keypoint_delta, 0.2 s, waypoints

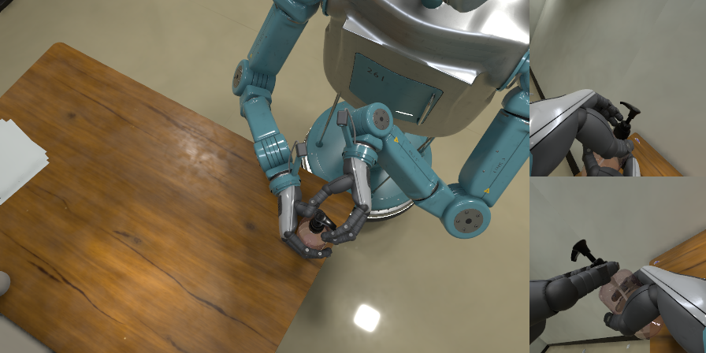R 122 832 228, 83 13 -55, -55 -1 -83, 17, tips 15 26 122, 20 64 123, 3 53 124. L 98 764 251, -80 26 -55, -54 12 84, 38, tips 15 -20 124, 21 -73 125, 4 -73 125. Camera 950, 0 91 41, 100 0 0

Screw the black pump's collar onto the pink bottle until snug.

R500500500492500488509500512t503523494i500491498m501491497 L498500500505499492495501508t500495500i500505500m500505500
